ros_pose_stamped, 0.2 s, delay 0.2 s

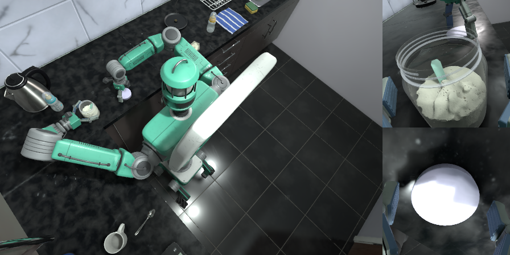R 458 32 15, 0 0 -100, 46 -89 0, 101. L 488 246 59, 4 -98 -18, -100 -4 0, 116. Base. Camera -222 361 1113, 20 -36 -91, -75 -65 10
right_pose: {position: {x: 0.4579, y: 0.0319, z: 0.0153}, orientation: {x: 0.971, y: 0.237, z: -0.002, w: 0.001}}
right_gripper: {position: 0.1010}
left_pose: {position: {x: 0.4879, y: 0.2459, z: 0.0595}, orientation: {x: 0.552, y: -0.532, z: 0.462, w: 0.446}}
left_gripper: {position: 0.1158}
base: {forward: 0.0000, left: 0.0000, turn_left: 0.000}

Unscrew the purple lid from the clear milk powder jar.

right_pose: {position: {x: 0.4535, y: 0.0292, z: 0.0701}, orientation: {x: 0.967, y: 0.236, z: 0.085, w: -0.037}}
left_pose: {position: {x: 0.4864, y: 0.2900, z: 0.0887}, orientation: {x: 0.592, y: -0.570, z: 0.410, w: 0.395}}
left_gripper: {position: 0.1160}
base: {forward: 0.0001, left: -0.0001, turn_left: 0.000}
